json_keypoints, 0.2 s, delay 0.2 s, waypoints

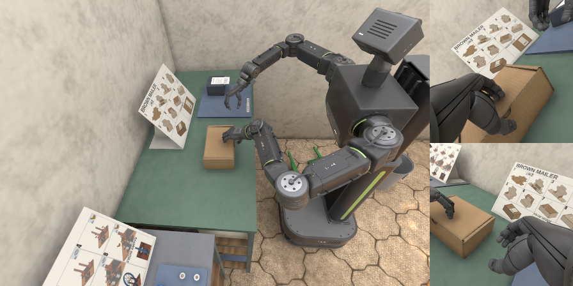R 540 -188 129, -3 44 -90, 98 20 6, 30, tips 12 18 104, 18 61 105, 3 60 105, -11 61 102, -23 63 92. L 539 -1 84, 20 -16 -97, -92 31 -25, 45, tips 13 -11 104, 18 -68 105, 4 -69 105, -10 -68 102, -23 -70 92. Base. Camera 486 679 844, 14 -65 -75, -99 -9 -10
{"right": {"points": [543.7, -240.4, 236.7, 514.9, -192.6, 127.5, 564.2, -182.6, 130.5], "thumb": [12.2, 17.6, 104.4], "index": [17.9, 60.8, 104.9], "middle": [3.2, 60.5, 105.1], "ring": [-10.6, 61.1, 102.1], "little": [-22.7, 62.8, 92.2]}, "left": {"points": [514.0, 18.0, 199.5, 508.9, 9.1, 75.7, 568.2, -11.3, 91.6], "thumb": [12.6, -10.9, 104.5], "index": [17.7, -68.0, 105.3], "middle": [3.6, -68.6, 105.1], "ring": [-10.4, -67.9, 101.8], "little": [-23.2, -69.5, 92.1]}, "base": [0.0, 0.0, 0.000]}

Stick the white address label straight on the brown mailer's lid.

{"right": {"points": [537.3, -390.6, 217.7, 572.7, -332.4, 115.7, 615.6, -334.0, 142.2], "thumb": [12.4, 17.5, 104.4], "index": [17.5, 60.1, 105.0], "middle": [2.9, 60.2, 105.1], "little": [-22.7, 62.9, 92.2]}, "left": {"points": [512.9, 18.1, 198.7, 508.7, 8.9, 74.8, 567.9, -11.5, 91.2], "thumb": [12.9, -11.2, 104.6], "index": [17.7, -67.8, 105.3], "middle": [3.6, -66.8, 105.1], "ring": [-10.4, -68.1, 101.8], "little": [-23.2, -68.9, 92.0]}, "base": [-0.1, 0.0, 0.000]}
